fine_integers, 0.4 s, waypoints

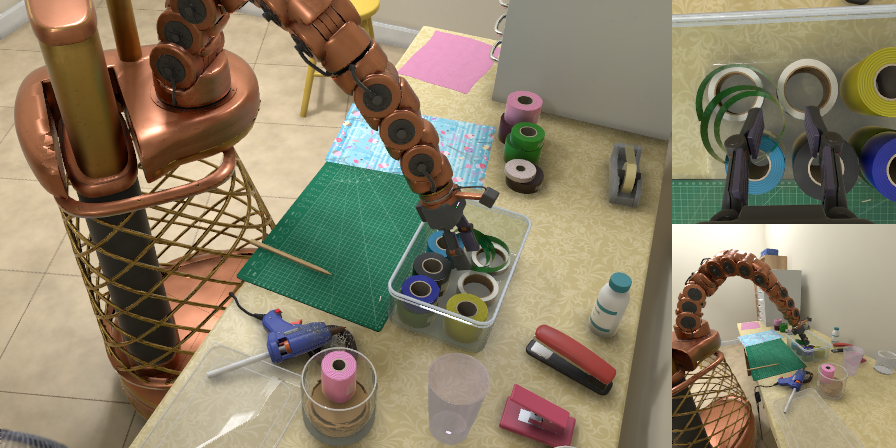R 411 -548 811, 33 -35 -87, -72 -69 0, 42. Camera -154 -1321 1770, 27 67 -69, 93 -37 0
41104,-54808,81089,26336,-11288,6805,4172

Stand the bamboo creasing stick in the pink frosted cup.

39600,-53642,88057,26104,-11204,7153,3869
